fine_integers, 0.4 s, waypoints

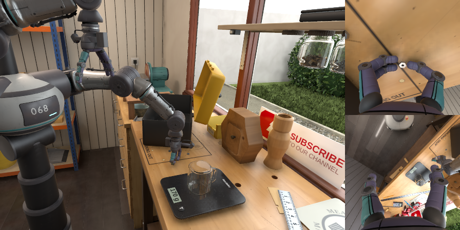R 324 23 357, 0 0 -100, 0 100 0, 83, tips 0 -50 96, 8 49 97, -8 49 97. L 428 271 -2, 0 0 -100, 15 -99 0, 13, tips 0 12 84, 8 -12 84, -8 -12 84. Camera 722 -346 462, -42 83 -37, 89 46 3
32449,2273,35730,26,-31408,-9,8320,0,-4983,9610,760,4899,9687,-760,4899,9687,42782,27086,-215,-31301,-2421,-30,1260,0,1211,8376,760,-1161,8447,-760,-1197,8441

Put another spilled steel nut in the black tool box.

32452,2280,35727,26,-31410,-10,8320,0,-4982,9610,760,4898,9687,-760,4898,9687,42756,27106,-243,-31299,-2421,-17,336,0,717,8385,760,-666,8452,-760,-699,8443
